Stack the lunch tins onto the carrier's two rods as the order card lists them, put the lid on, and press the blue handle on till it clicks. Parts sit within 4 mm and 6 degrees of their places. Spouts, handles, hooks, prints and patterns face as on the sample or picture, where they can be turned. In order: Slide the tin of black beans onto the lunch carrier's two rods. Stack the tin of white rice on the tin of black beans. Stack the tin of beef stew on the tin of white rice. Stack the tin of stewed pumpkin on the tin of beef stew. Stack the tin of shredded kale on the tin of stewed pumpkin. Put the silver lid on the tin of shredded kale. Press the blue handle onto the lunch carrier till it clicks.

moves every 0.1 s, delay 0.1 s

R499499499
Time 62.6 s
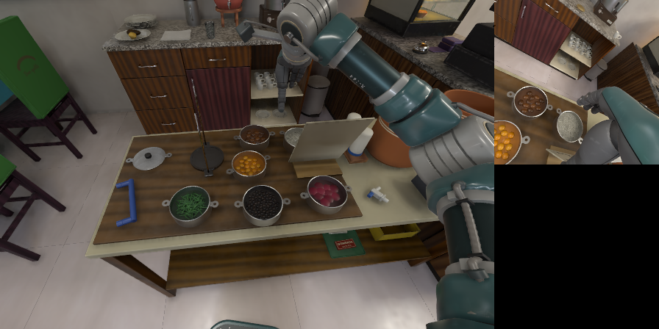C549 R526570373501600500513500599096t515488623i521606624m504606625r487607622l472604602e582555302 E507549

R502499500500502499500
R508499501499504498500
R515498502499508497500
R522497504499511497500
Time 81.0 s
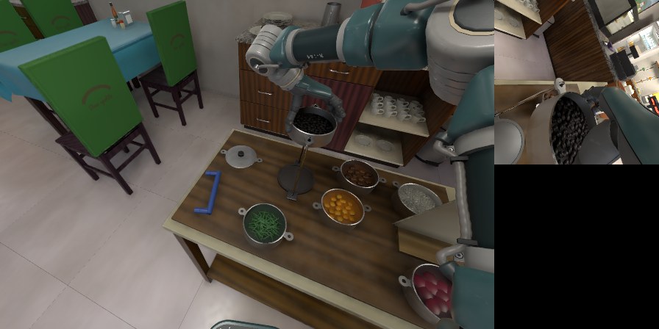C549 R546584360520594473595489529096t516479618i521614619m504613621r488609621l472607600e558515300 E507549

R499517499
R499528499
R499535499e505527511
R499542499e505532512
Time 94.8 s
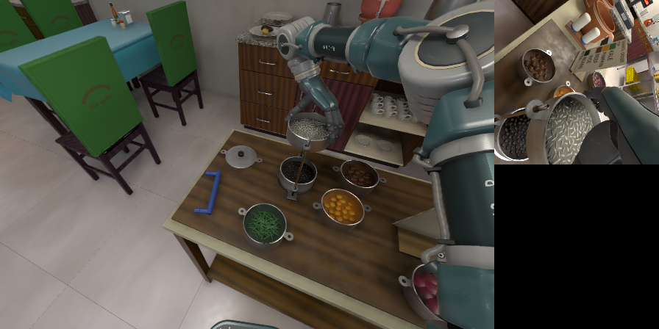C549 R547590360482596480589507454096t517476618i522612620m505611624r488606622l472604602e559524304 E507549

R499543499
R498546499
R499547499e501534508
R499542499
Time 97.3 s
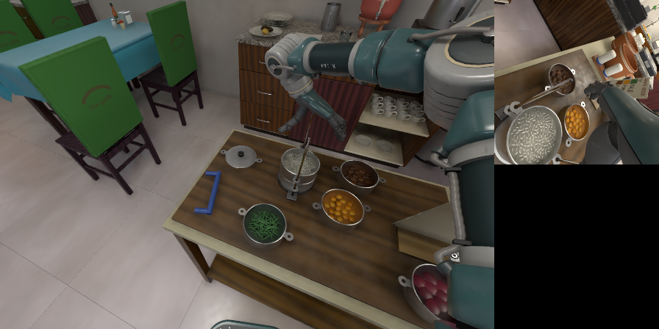C549 R547592361494597478600506497096t515467609i521626610m504627611r488626609l471620590e565524303 E507549

R508473498501482499500m500499500
R512481498501482499500
R517491498502482499500
R520500497502482500500
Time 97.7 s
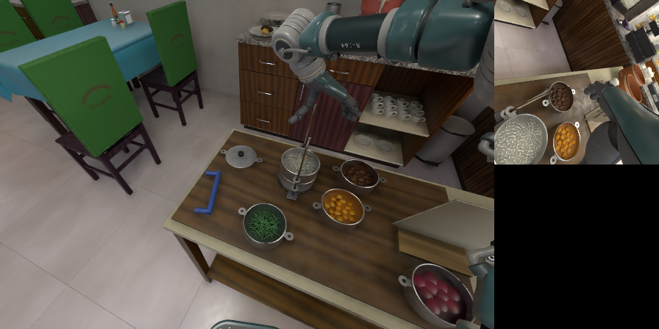C549 R552582360501598478597504524096t515468610i521626610m504626611r488627609l470622587e570515297 E507549

R524509497502482500500
R528517497501482500500
R531525497501482500500e538517486
R533529496502482500500e541524485
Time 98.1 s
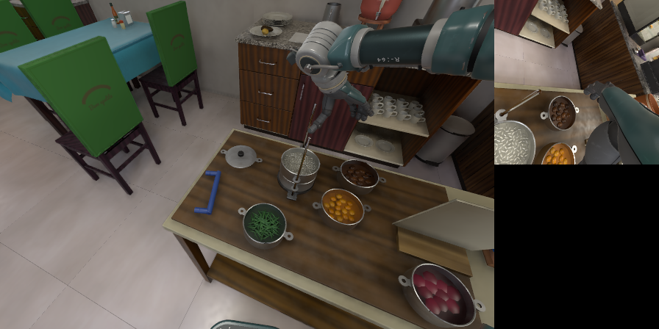C549 R563587360506598481587504549096t515468610i521626610m504626611r488627609l470622587e581514291 E507549

R535531496502482500500e543531482
R535531496502482500500e539529480
R534532497502482500500e536529478
R534531497502481500500e534531476
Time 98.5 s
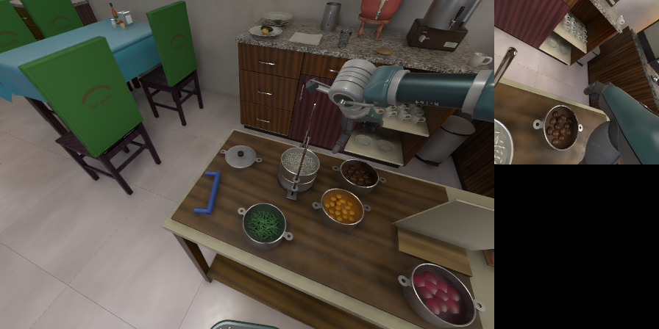C549 R578600359510598486571502570096t515468610i521626610m504626611r488627609l470622587e598525283 E507549

R534532496502482500500
R534532496502482501500e526528475
R528534497502482501500e522530477
R523535497502482501500
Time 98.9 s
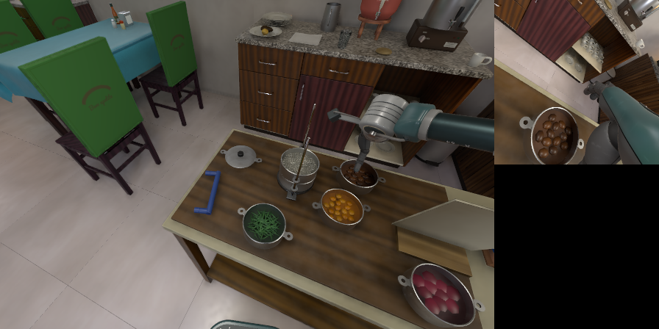C549 R592614358513599491550501587096t515468610i521626610m504626611r488627608l470622587e611537273 E507549

R515533498502484500500
R508530498501487500500
R503524499501491501500
R501517499501494501500
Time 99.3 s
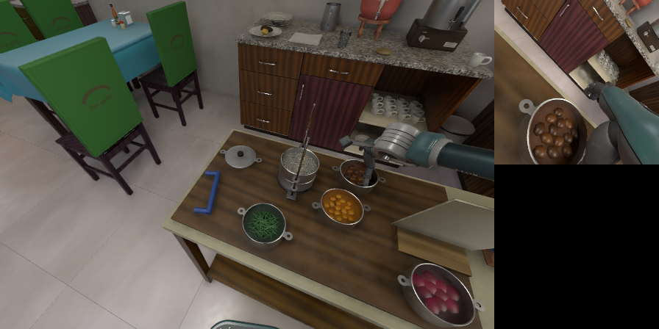C549 R598628357514599495530501595096t515468610i521626610m504626611r488627609l470622587e616545267 E507549

R499508499501496500500
hold
hold
hold
hold
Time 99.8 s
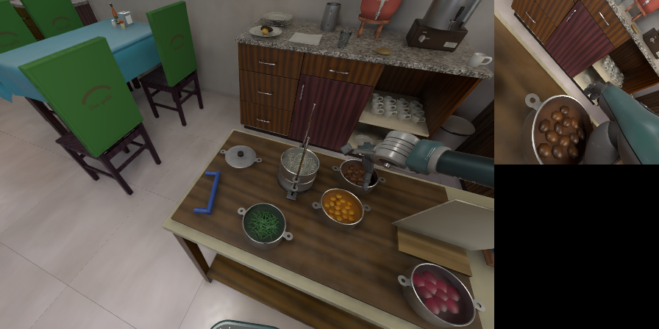C549 R598631357514599497525500597096t515468610i521626610m504626611r488627609l470622587e616547266 E507549

hold
R500498500
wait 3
R497507501500501500500
R497515502
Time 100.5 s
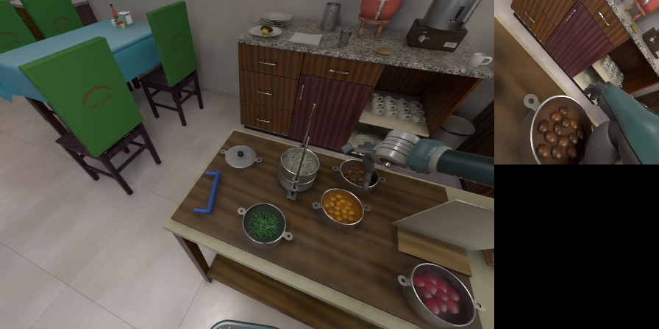C549 R598631358513599497525500597096t515468610i521626610m504626611r488627609l470622587e616547266 E507549

R497518502
R499514500
R499507499
R499502499
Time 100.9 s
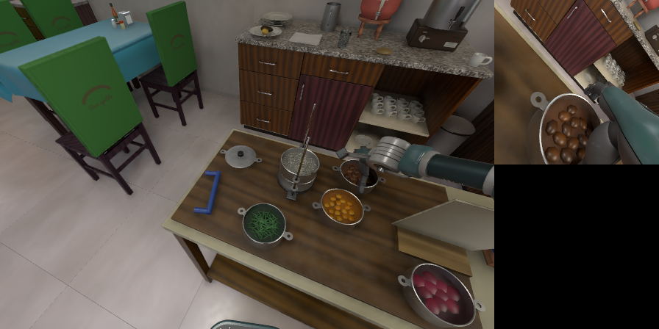C549 R598637358513599496526500596096t515468610i521626610m504626611r488627609l470622587e615550269 E507549

hold
hold
R499500499t500504504i500495504m500496504r500494504l501495505
hold
Ri500495504m500496504r500494504
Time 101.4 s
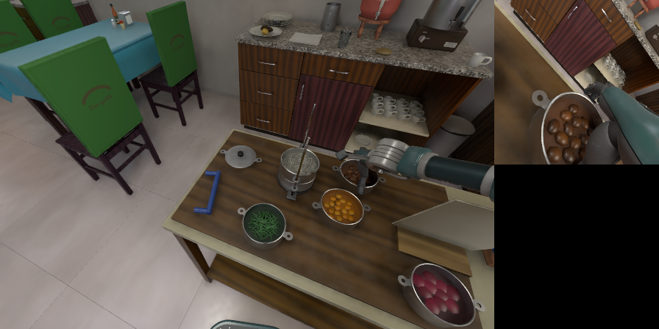C549 R598638359513599496526500597096t515468611i521625611m504625612r488626609l470621588e615551269 E507549

Rt500497498i500495504m500495504r499495504l501497503
Rm500495504r499496503l501497503
Rt500497497i500495504m500494504r500496503l501496503
Ri500494504m500494504r500495503l500495504
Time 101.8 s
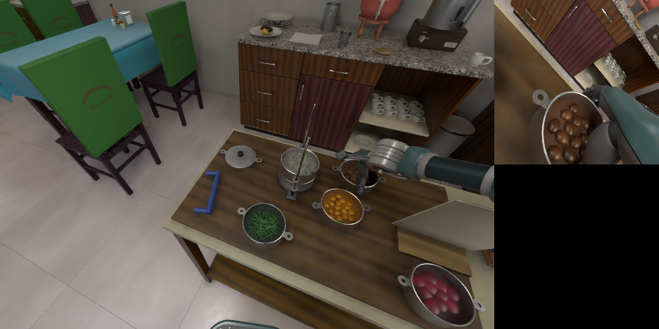C549 R598638359513599496526500597096t515468612i521618617m504619618r487618615l472616594e615551269 E507549

Ri500499500m500494503r500495503l500495504
Rm500495503r500495503l500495504
Rm500495503r500496503l500495504
Rm499500500r500497502
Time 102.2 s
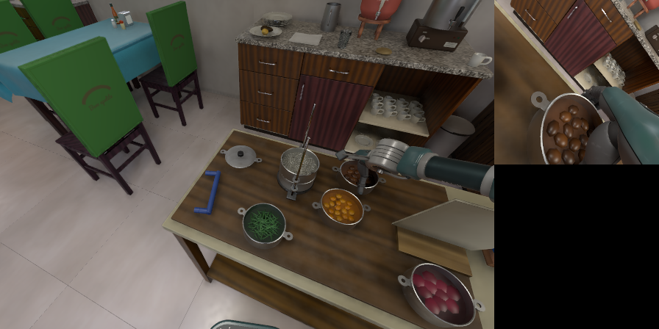C549 R598638359513599497526500597096t515467610i521616618m504612622r487613618l472610598e615551269 E507549

Rt500511507i500493503m500496500l500499501
Rt500523512i499485505m500492500
Rt501533513i499480506m500488501
Rt501529510i499482505m500486502
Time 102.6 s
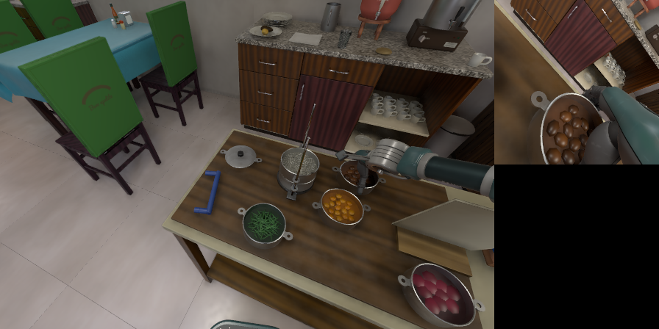C549 R598638358513599496526500597096t516474616i521612619m504611622r487610620l472607601e615551269 E507549

Rt501532508i500477507m501480504r500496501l500497502
R498498499500501500500t500532507i500476507r500495501l500496502
R498491499500504500500t499531507
R499481499500507500500i499475507m501479503r500496501
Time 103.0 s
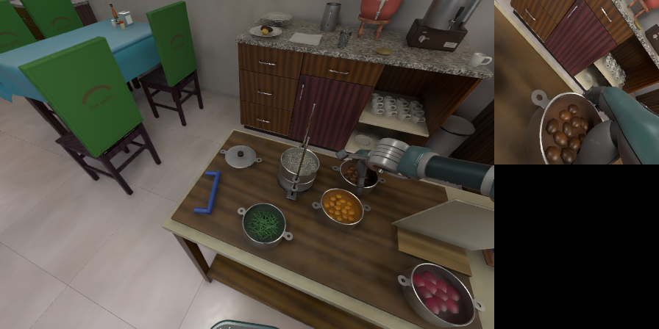C549 R598638359513599496527500596096t517478618i521612620m503611624r487608621l472604602e615550269 E507549

R499467500500511499500t496529506r500491502
R499456499500514499500
R498449500500516500500t495528506i499473506m501478502r501491502e497479501
R499446500500518500500e495477503
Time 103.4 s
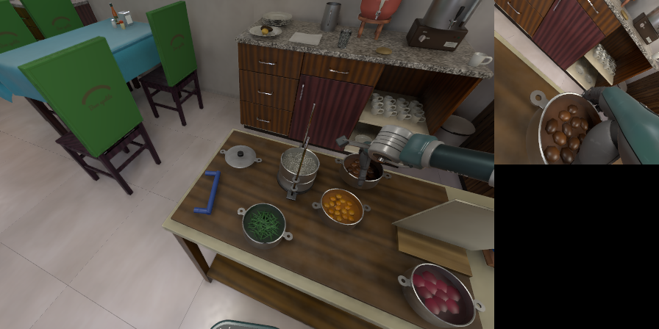C549 R598627358513599494541500591096t518479619i521613620m503611624r487607621l472603603e615546268 E507549

R499445500500519500500t494527506m502478502e494478504
R499444500500519500500e492478506
R499444500500519500500t493527506
R498445500499518499500
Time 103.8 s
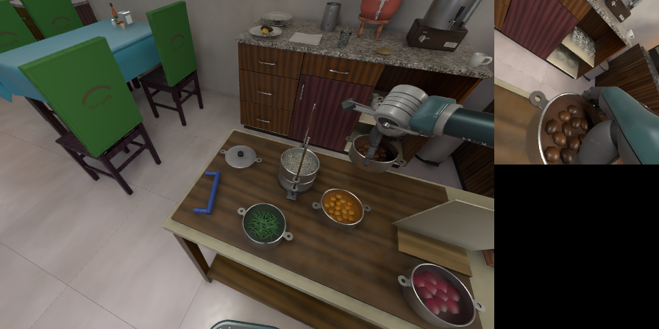C549 R598605358510599492563500577096t517477618i522611620m503610624r487606621l472603603e613537270 E507549

R498447500499518499500t493526506
R495449500500519500500
R490454500500519500500
R484460500500518500500
